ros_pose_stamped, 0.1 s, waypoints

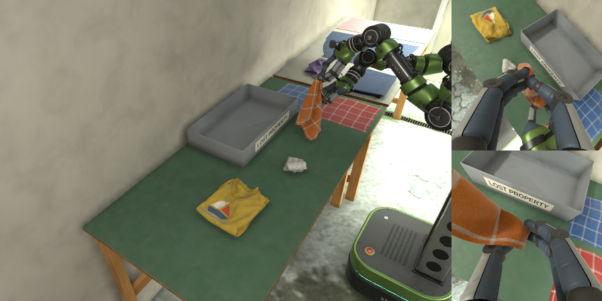R 533 97 206, 65 25 -72, 48 -87 13, 0, tips 0 -5 147, 12 4 148, -12 4 147. L 506 194 367, 43 44 -79, 75 -66 3, 0, tips 0 6 145, 12 -5 147, -12 -4 147. Base. Camera 50 1399 1004, 49 -61 -62, -80 -60 -4
right_pose: {position: {x: 0.5327, y: 0.0971, z: 0.2063}, orientation: {x: -0.891, y: -0.255, z: -0.374, w: 0.035}}
right_gripper: {position: 0.0000}
right_thumb: {thumb_x: 0.0000, thumb_y: -0.0049, thumb_z: 0.1465}
right_index: {index_x: 0.0115, index_y: 0.0044, index_z: 0.1478}
right_middle: {middle_x: -0.0115, middle_y: 0.0040, middle_z: 0.1474}
left_pose: {position: {x: 0.5062, y: 0.1943, z: 0.3669}, orientation: {x: -0.860, y: -0.392, z: -0.303, w: 0.120}}
left_gripper: {position: 0.0000}
left_thumb: {thumb_x: 0.0000, thumb_y: 0.0063, thumb_z: 0.1454}
left_index: {index_x: 0.0115, index_y: -0.0046, index_z: 0.1473}
left_middle: {middle_x: -0.0115, middle_y: -0.0043, middle_z: 0.1470}
base: {forward: 0.0000, left: 0.0000, turn_left: 0.000}

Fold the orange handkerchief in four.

right_pose: {position: {x: 0.4861, y: 0.0518, z: 0.2311}, orientation: {x: -0.897, y: -0.293, z: -0.331, w: -0.009}}
right_thumb: {thumb_x: 0.0000, thumb_y: 0.0115, thumb_z: 0.1382}
right_index: {index_x: 0.0115, index_y: -0.0091, index_z: 0.1413}
right_middle: {middle_x: -0.0115, middle_y: -0.0081, middle_z: 0.1420}
left_pose: {position: {x: 0.4673, y: 0.2014, z: 0.3423}, orientation: {x: -0.908, y: -0.286, z: -0.294, w: 0.081}}
left_thumb: {thumb_x: 0.0000, thumb_y: -0.0080, thumb_z: 0.1386}
left_index: {index_x: 0.0115, index_y: 0.0078, index_z: 0.1415}
left_middle: {middle_x: -0.0115, middle_y: 0.0068, middle_z: 0.1420}
base: {forward: 0.0000, left: -0.0008, turn_left: 0.000}
